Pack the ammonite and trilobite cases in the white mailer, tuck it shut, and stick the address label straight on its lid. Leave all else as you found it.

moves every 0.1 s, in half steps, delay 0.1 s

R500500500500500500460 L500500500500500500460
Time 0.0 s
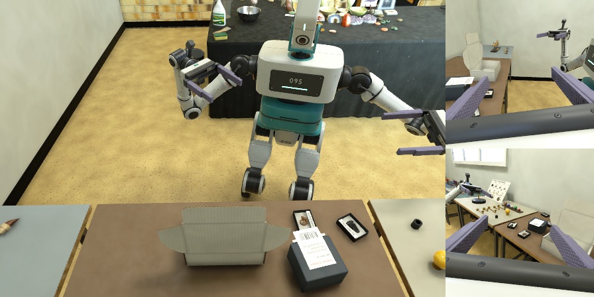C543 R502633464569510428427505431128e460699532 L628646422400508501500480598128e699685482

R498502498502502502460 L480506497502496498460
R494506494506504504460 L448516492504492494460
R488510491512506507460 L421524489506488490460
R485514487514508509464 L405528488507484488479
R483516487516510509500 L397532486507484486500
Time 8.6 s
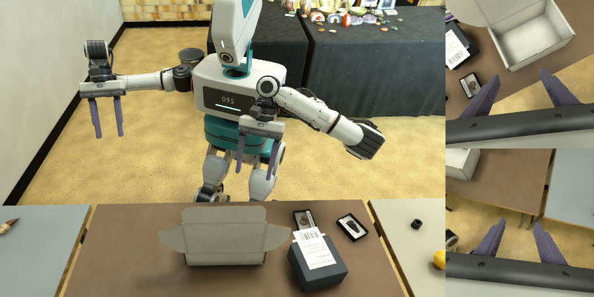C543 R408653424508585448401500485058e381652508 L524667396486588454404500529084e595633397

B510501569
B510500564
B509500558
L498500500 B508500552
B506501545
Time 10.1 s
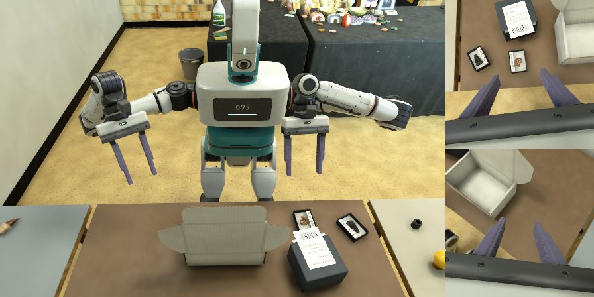C543 R442652383526585454413500451058e388652447 L560667398504588452400500492084e628633427

R508502498e496490506 L509562472e523512519
R508500498500498500500e496490506 L509566470e518524511
R508502498e498490504 L507558472
R506502498e498496502 L505542480
Re498498504 L504522490
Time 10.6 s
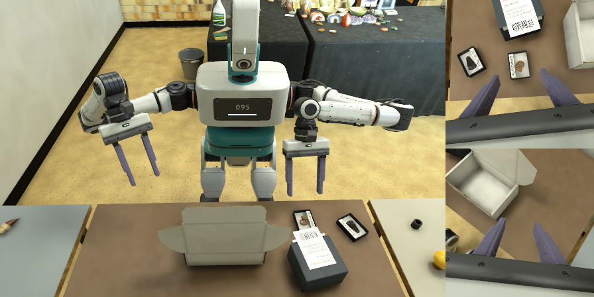C543 R444653382527585454414500449058e387649448 L562683390504588453400500492084e633637430

hold
L500500500
hold
L500504498
L499528484
L501556468
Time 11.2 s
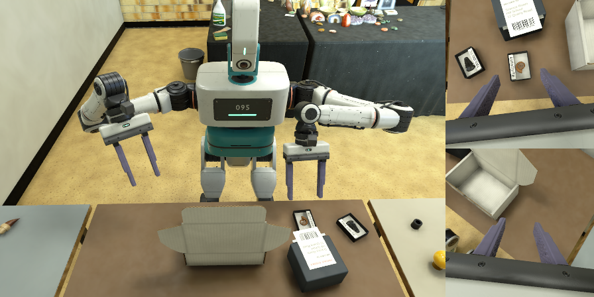C543 R445653382527585454414500449058e387649448 L563685389504588452400500492084e633639431

L502570462
L504568464
L503556470
L501542478500500502500
L499522488
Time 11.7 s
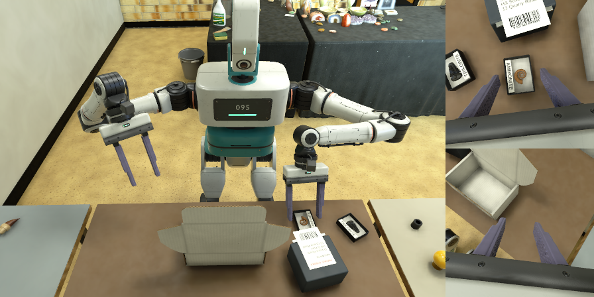C543 R445653382527585454414500449058e387649448 L563702380504588453400501492084e633647429

hold
hold
L500498500500500500469
hold
L500500500
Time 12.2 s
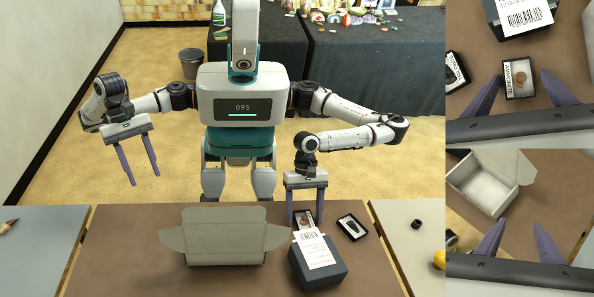C543 R445653382527585454414500449058e387649448 L563705379504588453400500492084e633649430

hold
hold
L500500502500500500492
hold
hold
hold
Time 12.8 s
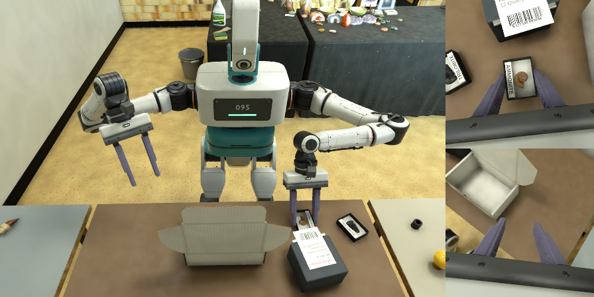C543 R445653382527585454414500449058e387649448 L563704379504588453400500492057e633649430

L499474514
L497444528e502468504
L498424538e498456504
L494416544
L476418537
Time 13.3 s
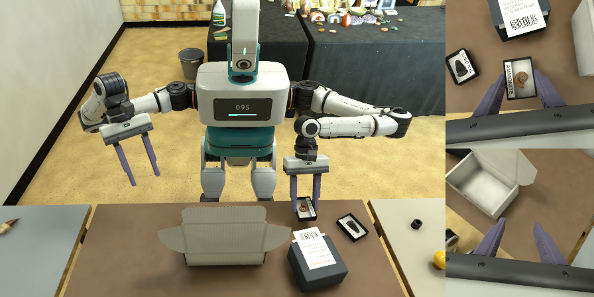C543 R445653382527585454414500449058e387649448 L563694384504588452400500492057e634643430

L453428524500502500500
L428454499
L411480478502502500500
L404496466500504500500
L402500464498504500500e412482454
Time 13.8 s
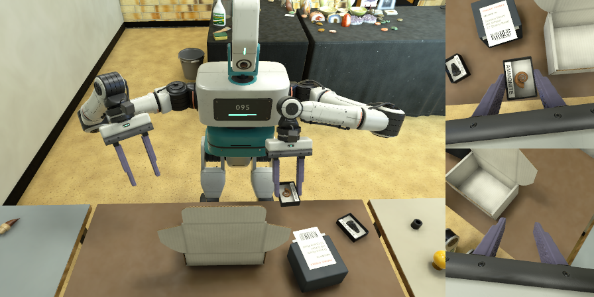C543 R445653382527585454414500449058e387649448 L548679387503588453400500493057e619633420

L402502466
L404500464498504502500
L404502464
L404502464498504502500
L402502464
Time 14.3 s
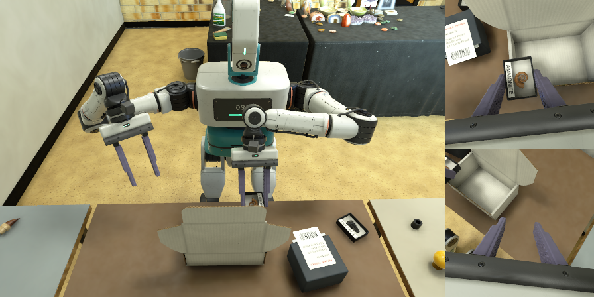C543 R445653382527585454414500450058e387649448 L519679377502588453400500496057e594630409

L404500462498504502500
L406500464
L410502466
L425500471498504500500
L445500478
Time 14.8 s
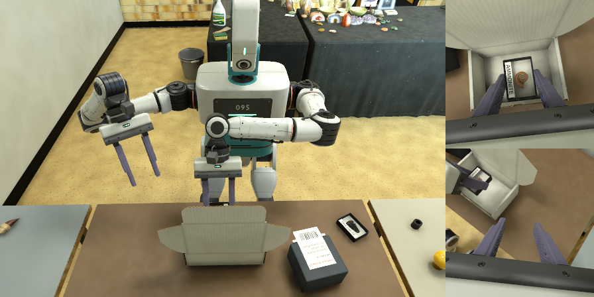C543 R445653382527585454414500450058e387649448 L493679368501588453400500498057e569630408

L471500487
L492500494
hold
hold
L500524494
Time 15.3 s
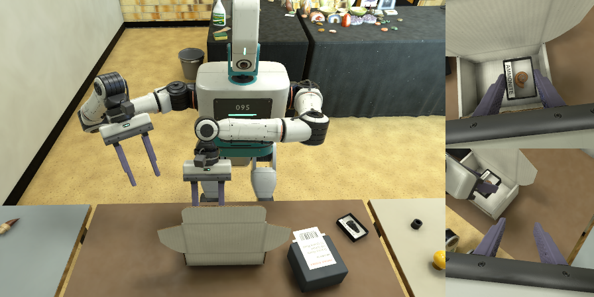C543 R445653382527585454414500449058e387649448 L488679365501588452400500499057e561630409

L500550490
L499568488
L499574488
L502566490
L502554492
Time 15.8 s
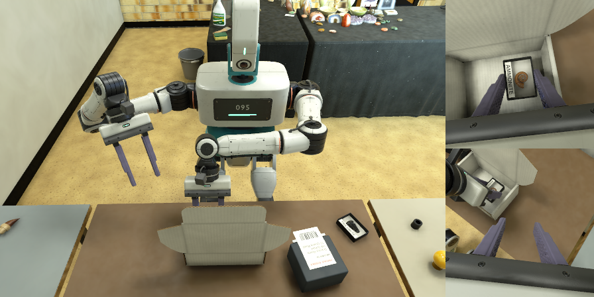C543 R445653382527585454414500449058e387649448 L488695363501588452400501499057e561637407

L500542496
L500532498500500502514
L500518500
hold
hold
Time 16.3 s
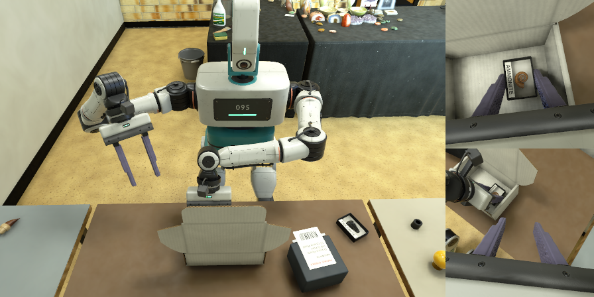C543 R445653382527585454414500449058e387649448 L488704362500588452400500499057e562643406

hold
hold
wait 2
L500470506
L501438514
L503414520
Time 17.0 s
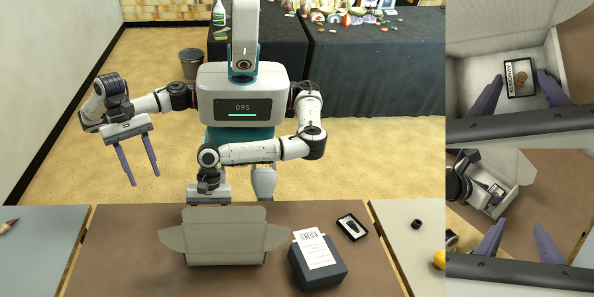C543 R445653382527585454414500449058e387649448 L488699363500588452400499499071e562641406

L509408522500498498513
L533418523500496498500
L563440523500492500500
L589470518502488500500
L601496516502488500500
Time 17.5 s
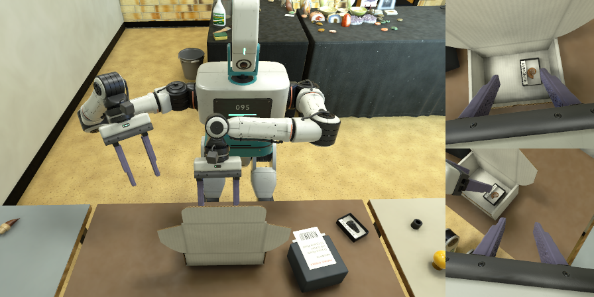C543 R445653382527585454414500449058e387649448 L498679369502588452400500495084e569630408

L605508516500486500500
L607510516500486498500
L605510514502486498500
L605510514502486498500e587500520
L607510516502486498500e589484532
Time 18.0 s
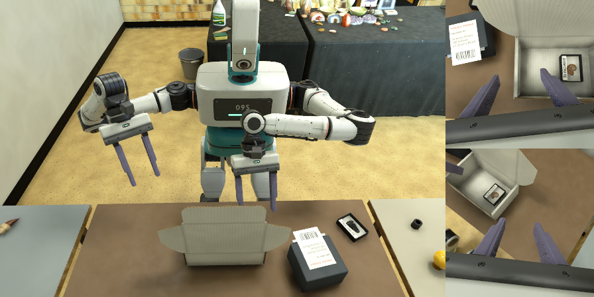C543 R445653382527585454414500449058e387649448 L524680373507588452401500484084e593631409

L605508516500486500500e588486538
L605508516500486500500e586502540
L605508516502486498500e582512543
L605508516502486498500e578514549
L605508516500486498500
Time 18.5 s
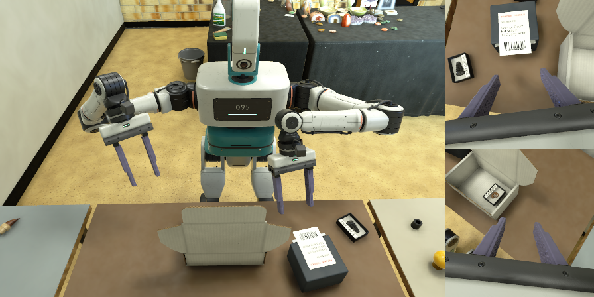C543 R445653382527585454414500449058e387649448 L556682377514588454404500471084e618630419

L605506516500486498500
L603506516502486500500
L601508516500486500500
L597508514500488498500
L581506511500490498500
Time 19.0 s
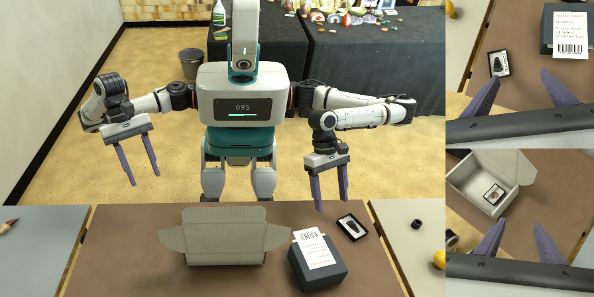C543 R445653382527585454414500449058e387649448 L581684381519588456409499460084e638636437

L560504509500492498500
L532502505
L510500502502498500500
hold
hold
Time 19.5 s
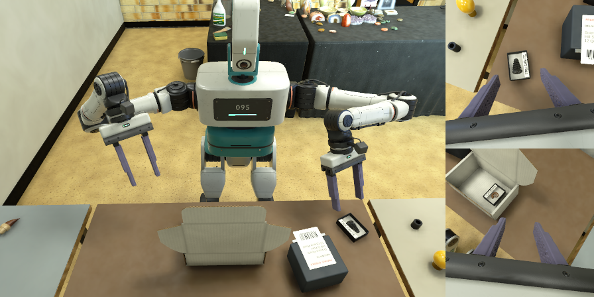C543 R445653382527585454414500449058e387649448 L595685383522588457411500454084e645640448

L507530486
L517558471500502500500e506516508
L521570465e506516508
L517566465498502500500
L513556471
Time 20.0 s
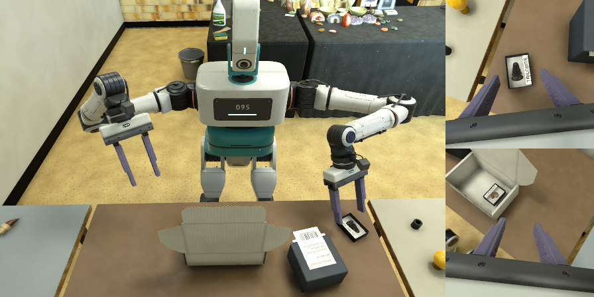C543 R445653382527585454414500449058e387649448 L598697377522588457411500455084e646643448

L511542480
L506522490
hold
hold
L500500500500500500468
hold
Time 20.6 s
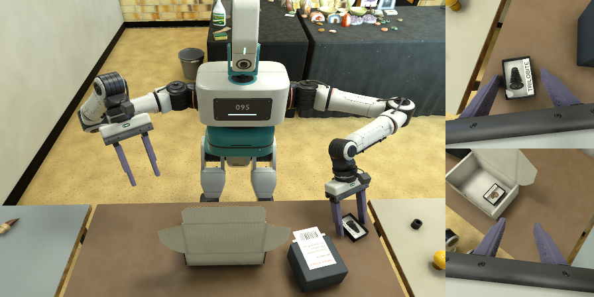C543 R445653382527585454414500449058e387649448 L600705373521587457410500456084e646646448

hold
hold
hold
hold
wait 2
L493470514500500500493
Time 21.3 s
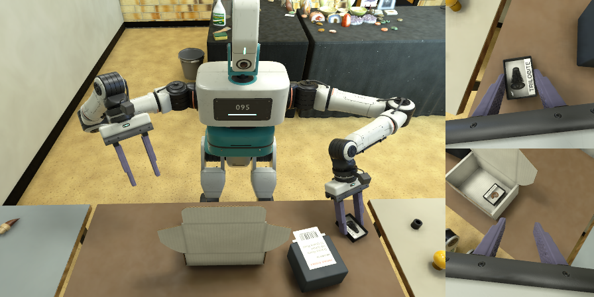C543 R445653382527585454414500449058e387649448 L600705373521587457410500456057e646646448

L485438531
L480416539
L472412541
L451418534502504500500
L431432521500508500500e468458455
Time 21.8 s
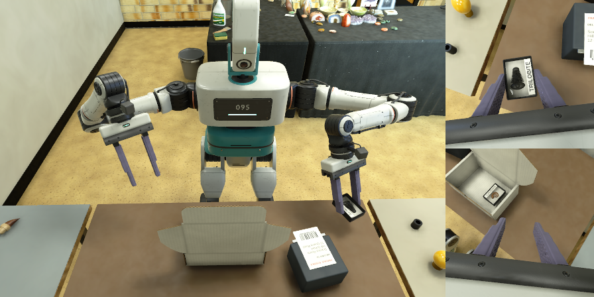C543 R445653382527585454414500449058e387649448 L594686382521587456410500456057e645641448

L410460500500512500500e451454438
L397486482500516500500e439466426
L391498475500516500500
L391500473500516500500
L391500473500518500500
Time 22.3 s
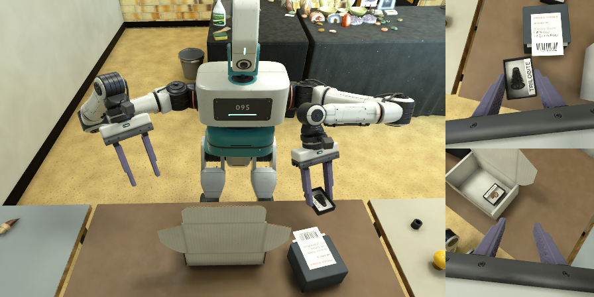C543 R445653382527585454414500449058e387649448 L568679380516587454405501468057e631631431

L393500472500518502500
L393500472498518502500e422486453
L391502475498518502500e420486459
L393502474498516502500
L393500474500516502500
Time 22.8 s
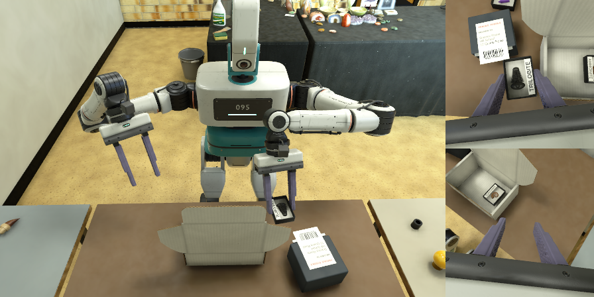C543 R445653382527585454414500450058e387649448 L538679373508588452401501484057e609627415

L393500472500518500500
L397500474498518500500
L417500479498514502500
L437500485498510502500
L468498489
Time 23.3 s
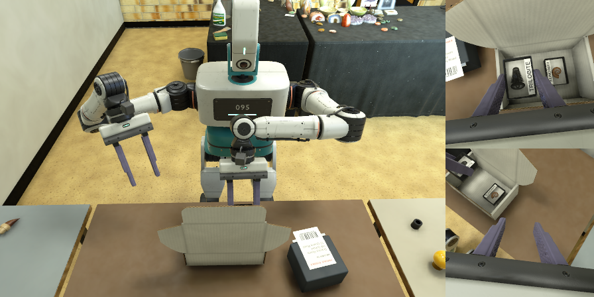C543 R444653382527585454414500450058e387649448 L512679366502588452400501498057e586627408

L490500496
hold
hold
L502524496
L502550492
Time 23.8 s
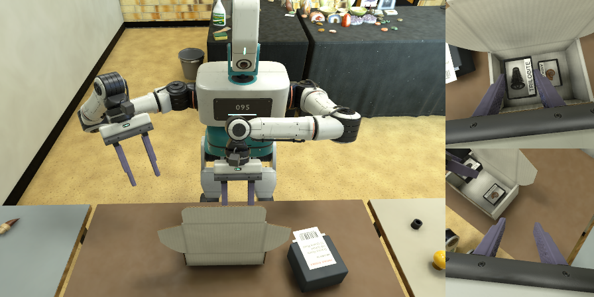C543 R445653382527585454414500449058e387649448 L509679365501587451400500499057e582628408

L501568488
L499574488
L500566490
L500552494
L500542498
